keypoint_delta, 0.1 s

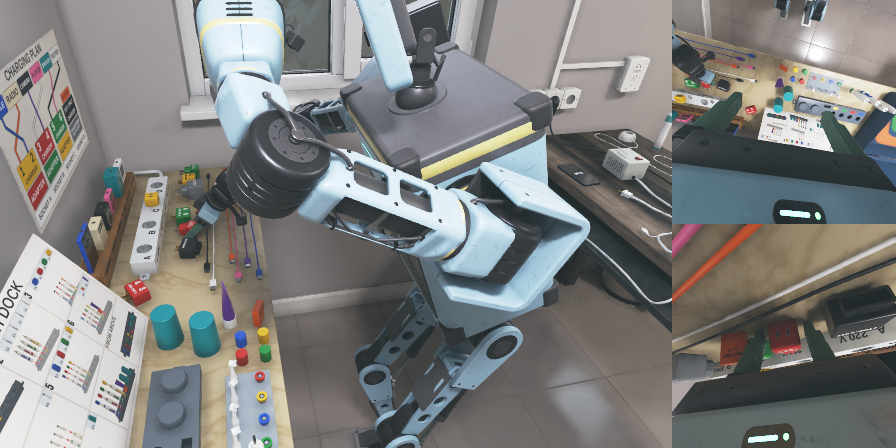R -388 760 1038, -63 77 4, -6 0 -100, 53. L -138 311 722, 0 100 0, 23 0 -97, 110. Base. Camera 1580, 1 58 82, 100 -2 0

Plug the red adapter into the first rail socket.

R500500500498500460502500540 L500500500 B500500500
